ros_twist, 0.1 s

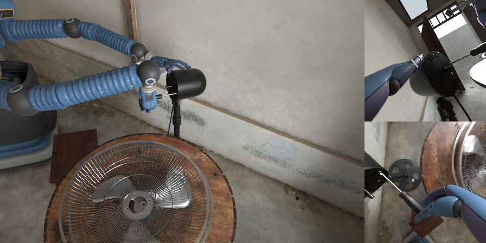R 887 -626 858, -12 78 -62, 6 -62 -79, 20, tips 14 29 144, 25 64 144, 7 64 144, -11 47 135. L 1044 -472 806, 32 -66 -68, -65 37 -66, 22, tips 62 -120 84, 32 -155 117, -15 -159 123, -22 -148 122. Camera 765 -1476 1616, 23 65 -73, 96 -29 5

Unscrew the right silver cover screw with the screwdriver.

right_twist: {linear: {x: 0.003, y: -0.016, z: 0.007}, angular: {x: -0.01, y: 0.02, z: 0.03}}
right_gripper: {position: 0.005}
right_thumb: {thumb_x: 0.000, thumb_y: 0.000, thumb_z: 0.000}
right_index: {index_x: 0.000, index_y: 0.000, index_z: 0.000}
right_middle: {middle_x: 0.000, middle_y: 0.000, middle_z: 0.000}
right_ring: {ring_x: 0.000, ring_y: 0.000, ring_z: 0.000}
left_twist: {linear: {x: 0.000, y: 0.000, z: 0.000}, angular: {x: 0.00, y: 0.00, z: 0.00}}
left_gripper: {position: 0.007}
left_thumb: {thumb_x: 0.000, thumb_y: 0.000, thumb_z: 0.000}
left_index: {index_x: 0.000, index_y: 0.000, index_z: 0.000}
left_middle: {middle_x: 0.000, middle_y: 0.000, middle_z: 0.000}
left_ring: {ring_x: 0.000, ring_y: 0.000, ring_z: 0.000}
